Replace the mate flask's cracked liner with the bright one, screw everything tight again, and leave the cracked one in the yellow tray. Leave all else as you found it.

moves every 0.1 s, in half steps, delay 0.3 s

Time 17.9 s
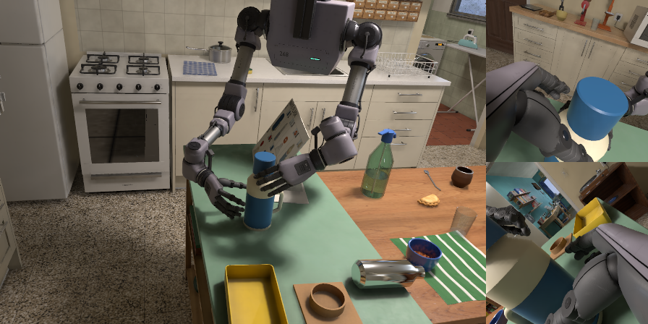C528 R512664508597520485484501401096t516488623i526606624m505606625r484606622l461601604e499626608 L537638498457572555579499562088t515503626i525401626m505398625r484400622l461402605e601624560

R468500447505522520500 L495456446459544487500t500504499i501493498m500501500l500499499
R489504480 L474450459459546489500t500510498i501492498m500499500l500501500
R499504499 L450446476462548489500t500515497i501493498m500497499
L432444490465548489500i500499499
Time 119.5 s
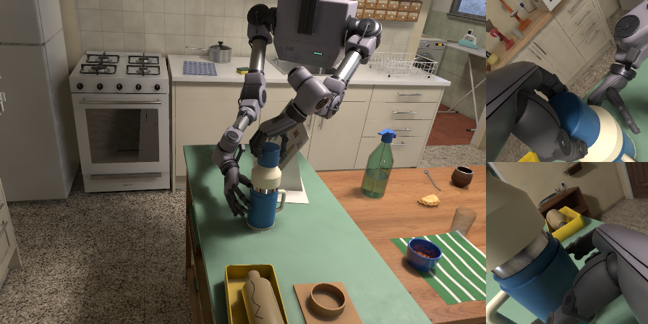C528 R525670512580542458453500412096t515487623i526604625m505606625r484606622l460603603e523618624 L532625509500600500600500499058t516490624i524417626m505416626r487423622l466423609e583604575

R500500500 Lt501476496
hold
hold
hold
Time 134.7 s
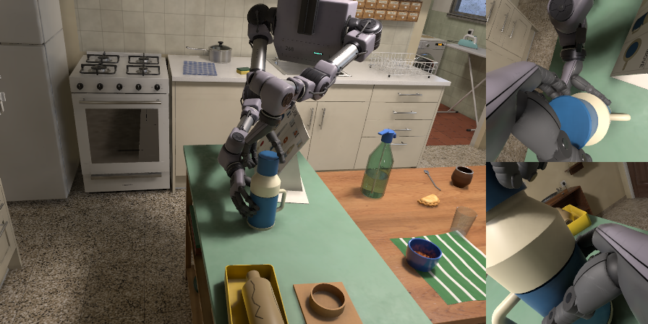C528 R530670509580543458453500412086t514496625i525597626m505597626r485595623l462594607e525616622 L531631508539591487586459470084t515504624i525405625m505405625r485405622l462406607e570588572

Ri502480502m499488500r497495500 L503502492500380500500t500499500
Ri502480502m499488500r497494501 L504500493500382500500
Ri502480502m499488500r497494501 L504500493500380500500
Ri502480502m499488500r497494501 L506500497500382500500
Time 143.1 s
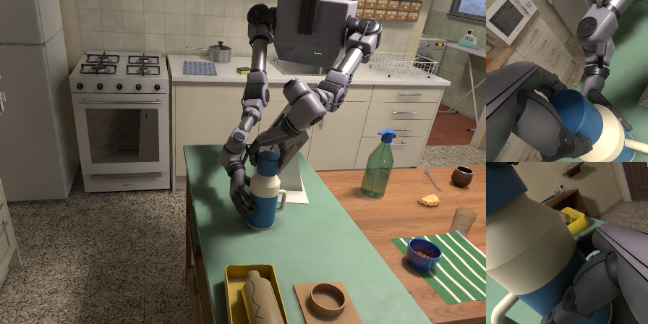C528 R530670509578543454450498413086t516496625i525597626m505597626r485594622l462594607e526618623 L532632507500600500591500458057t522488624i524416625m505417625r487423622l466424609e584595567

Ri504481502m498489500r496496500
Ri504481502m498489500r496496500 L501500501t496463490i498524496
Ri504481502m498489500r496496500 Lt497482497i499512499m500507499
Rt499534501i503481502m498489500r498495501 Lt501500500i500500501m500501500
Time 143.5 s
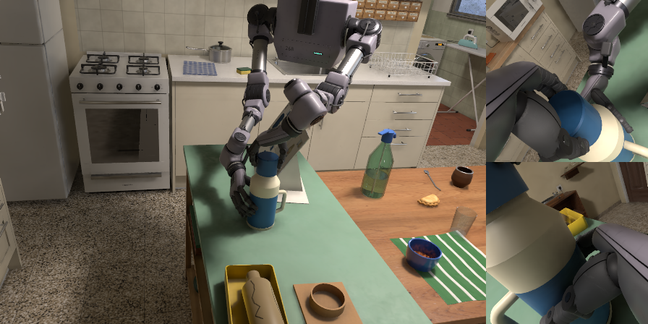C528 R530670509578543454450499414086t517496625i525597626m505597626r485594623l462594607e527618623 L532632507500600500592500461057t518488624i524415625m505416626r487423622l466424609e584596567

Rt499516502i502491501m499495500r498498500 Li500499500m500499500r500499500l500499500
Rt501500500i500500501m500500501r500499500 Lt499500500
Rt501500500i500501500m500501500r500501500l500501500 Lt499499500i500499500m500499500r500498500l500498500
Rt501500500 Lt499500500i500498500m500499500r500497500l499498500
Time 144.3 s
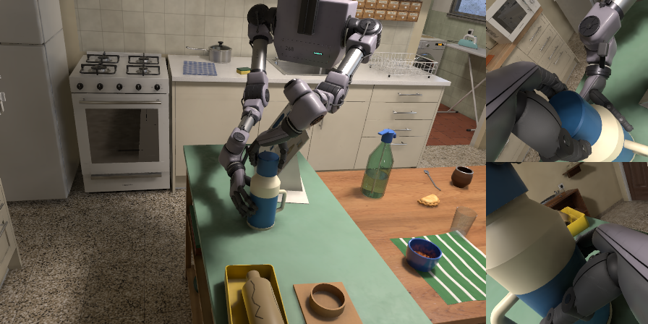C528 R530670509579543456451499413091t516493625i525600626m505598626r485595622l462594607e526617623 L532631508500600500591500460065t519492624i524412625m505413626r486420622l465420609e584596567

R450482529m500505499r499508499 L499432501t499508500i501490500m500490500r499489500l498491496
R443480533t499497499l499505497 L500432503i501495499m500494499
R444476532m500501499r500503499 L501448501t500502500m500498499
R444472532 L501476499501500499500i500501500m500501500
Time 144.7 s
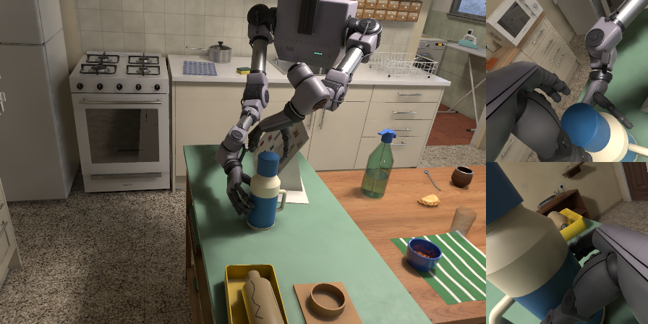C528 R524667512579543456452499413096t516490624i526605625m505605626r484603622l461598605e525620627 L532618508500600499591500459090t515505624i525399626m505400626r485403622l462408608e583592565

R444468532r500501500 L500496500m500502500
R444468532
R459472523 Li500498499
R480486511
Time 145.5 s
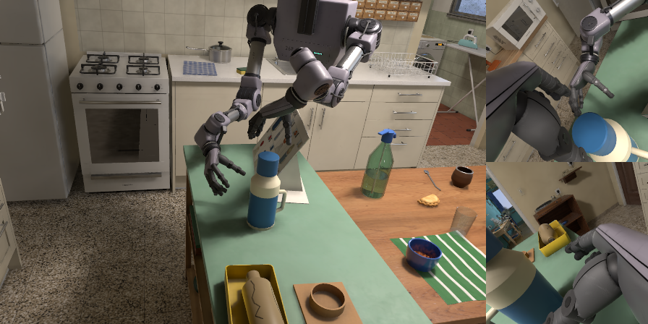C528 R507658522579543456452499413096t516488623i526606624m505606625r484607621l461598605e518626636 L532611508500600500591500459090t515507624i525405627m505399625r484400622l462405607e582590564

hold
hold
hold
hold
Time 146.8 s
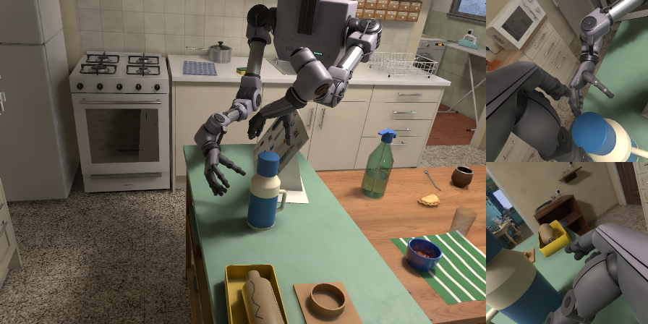C528 R507658522579543456452499413096t516488623i526606624m505606625r484607621l461599605e518626636 L532611508500600500591500459090t515507624i525405627m505399625r484400622l462405607e582590564

done
